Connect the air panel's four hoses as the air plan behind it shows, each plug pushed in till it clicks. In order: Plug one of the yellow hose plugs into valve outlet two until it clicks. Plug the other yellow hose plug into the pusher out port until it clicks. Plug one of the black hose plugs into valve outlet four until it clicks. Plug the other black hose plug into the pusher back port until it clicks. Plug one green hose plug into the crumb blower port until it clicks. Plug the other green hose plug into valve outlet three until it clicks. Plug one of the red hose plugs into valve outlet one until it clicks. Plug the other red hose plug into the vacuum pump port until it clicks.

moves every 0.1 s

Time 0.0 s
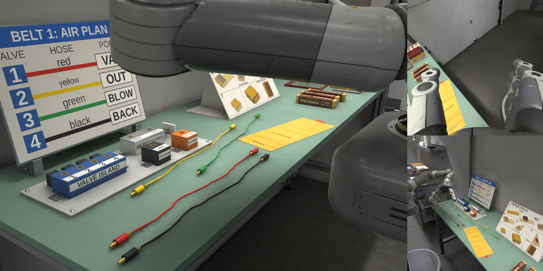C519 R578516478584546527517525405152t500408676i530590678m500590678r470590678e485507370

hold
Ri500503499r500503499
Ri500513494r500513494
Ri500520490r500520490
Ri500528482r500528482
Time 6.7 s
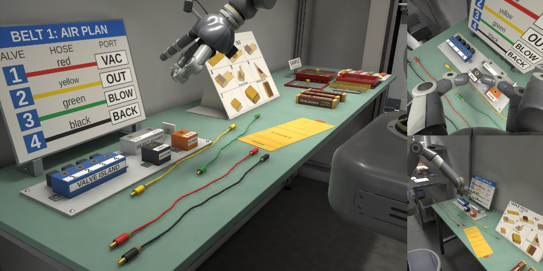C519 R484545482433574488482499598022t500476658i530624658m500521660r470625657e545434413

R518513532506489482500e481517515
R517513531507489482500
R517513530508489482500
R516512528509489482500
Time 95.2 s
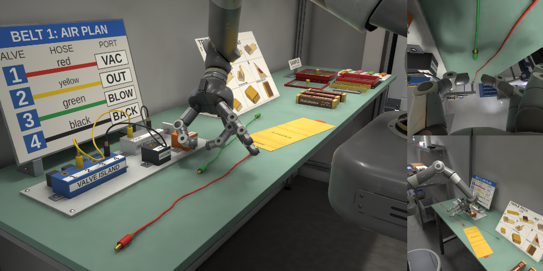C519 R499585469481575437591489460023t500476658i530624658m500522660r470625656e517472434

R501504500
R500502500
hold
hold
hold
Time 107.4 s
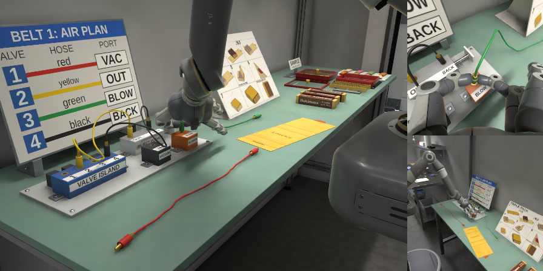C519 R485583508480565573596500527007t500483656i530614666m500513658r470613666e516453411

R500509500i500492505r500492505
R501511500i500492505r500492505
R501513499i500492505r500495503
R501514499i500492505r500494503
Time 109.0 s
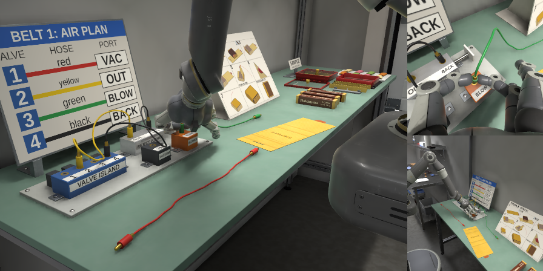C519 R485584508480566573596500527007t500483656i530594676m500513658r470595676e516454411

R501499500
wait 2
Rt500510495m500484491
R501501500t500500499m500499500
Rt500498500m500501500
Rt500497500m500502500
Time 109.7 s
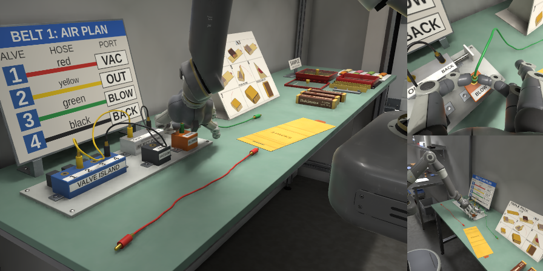C519 R486584508480565573596500527011t500481657i530594676m500514659r470595676e516453411

Rt500497500m500503500
Rt500495500i500509496m500506500r500509496
Rt500495500i500516492m500506500r500519490
Rt500496501i500521488m500505501r500520489
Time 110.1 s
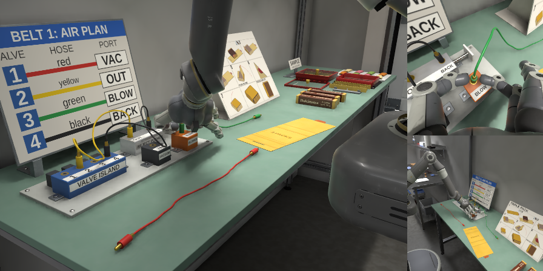C519 R486585508480565573596500527021t500476657i530605671m500520659r470607670e516453411

R500498499t500499501i500519487r500517488
R501492494i500514490r500512491
R504483487i500509493r500508493
R508474482500501500500t500501500i500505496r500506495
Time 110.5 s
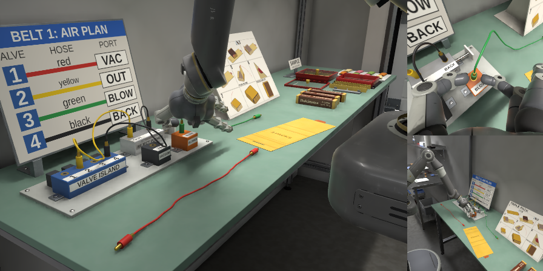C519 R487579504480565573596500527023t500475658i530622659m500522660r470622659e518450408

R515470482500502499500i500503498
R531479498500505499500r500504496
R546490517500507499500r500502498
R551499532499508498500
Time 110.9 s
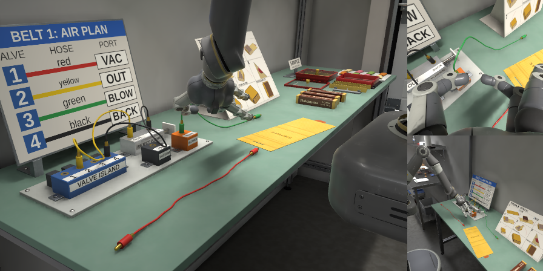C519 R502572506487566574598499519022t500476658i530623659m500522660r470622659e525442404

R547501538499509498500i500502498r500503497e502506518
R542502541500510497500e495512517
R538502544500511497500
R537503547499512497500
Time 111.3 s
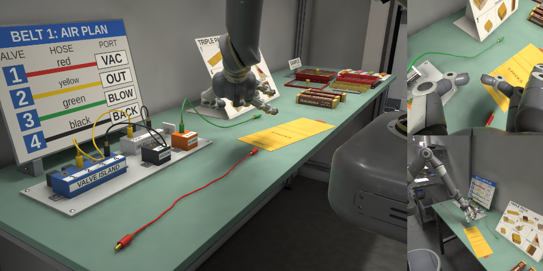C519 R521573525501567574600495503022t500476658i530623659m500522660r470622659e525446413

R535503548499512497500
R531502548500511498500
R530502550500511498500
R529502552499511497500
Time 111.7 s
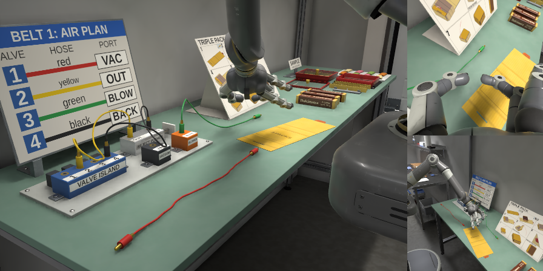C519 R536574547516568572599492486022t500476658i530623659m500522660r470622659e518459422

R525502553499510497500
R519502554500509498500
R516502555500509498500e490561528
R510506550500507498500e499557529
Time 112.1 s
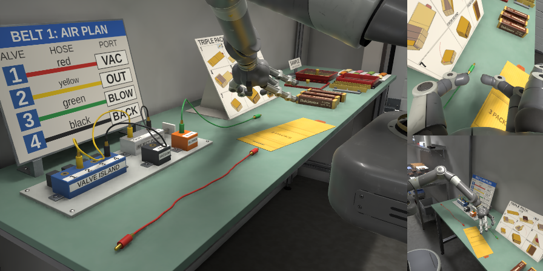C519 R545575570528568568595488473022t500476658i530623659m500522660r470622659e510485433

R504512542501505499500
R501518528501503499500
R502520516
R502516507501501500500
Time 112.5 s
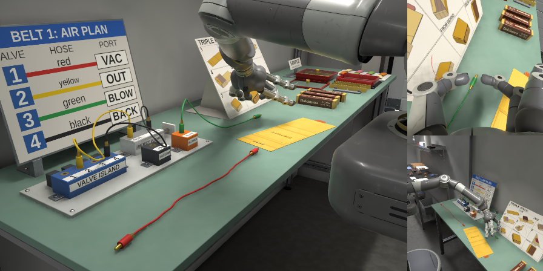C519 R546582581532568566594487468022t500476658i530623659m500522660r470622659e512503442

R501511502
R500506500
R501504500
hold
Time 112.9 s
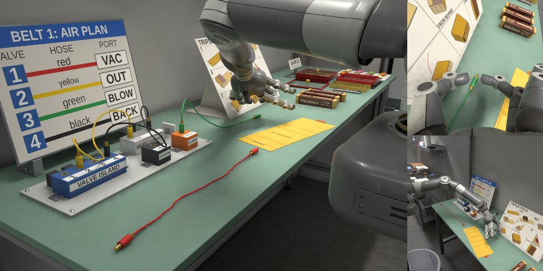C519 R546585582532568566594487468022t500476658i530623659m500522660r470622659e513506443

hold
hold
R500504499499500500500
R501509499498500501500
R501513499497500502500
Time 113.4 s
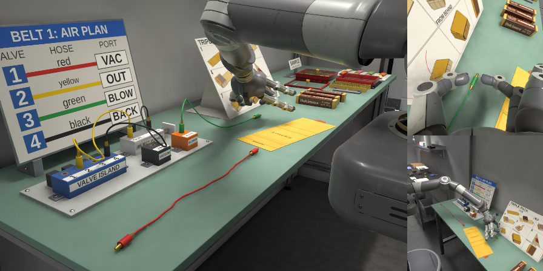C519 R547587581532569565594487468022t500476658i530623659m500522660r470622659e513507444

R501514500497500502500
R501515499497500502500
R502516499497500501500
R501513500
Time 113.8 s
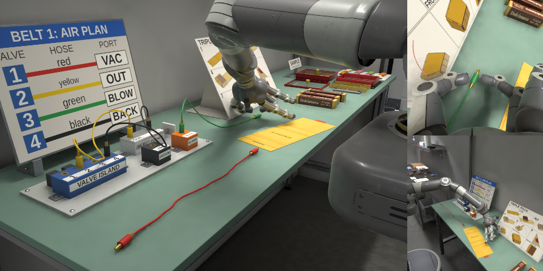C519 R547594581530572562594488468022t500476658i530623659m500522660r470622659e516508446

R500510500
R501507499
R501505499
hold
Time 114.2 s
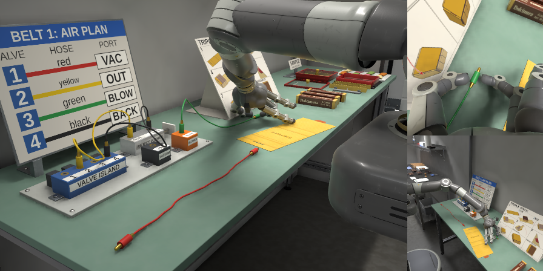C519 R547597581530573562594488469022t500476658i530623659m500522660r470622659e516511447

R500501500r500503498
hold
Rr500502497
Rt500504500i500502498m500496500r500501499
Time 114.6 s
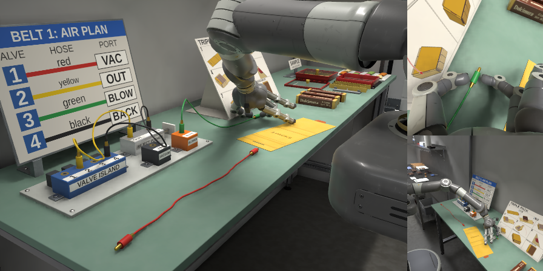C519 R547597581530573562594488469022t500476658i530623659m500522660r470624657e516511447

Rt500505500m500495500
Rm500495500
Rt500504500m500495500
Rm500495500
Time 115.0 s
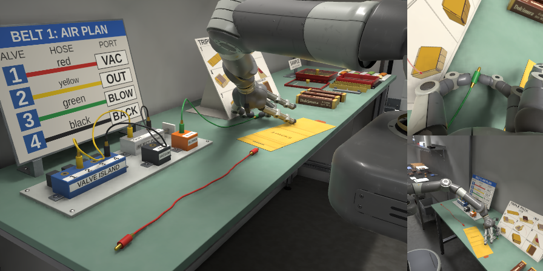C519 R547598581530573562594488469013t500481658i530622659m500517660r470625656e516511447

Rt500503500m500495500
Rt500499500m500499500
Rt500505497i500500499m500490494r500496504
Rt500511493i500497502m500481487r500493506
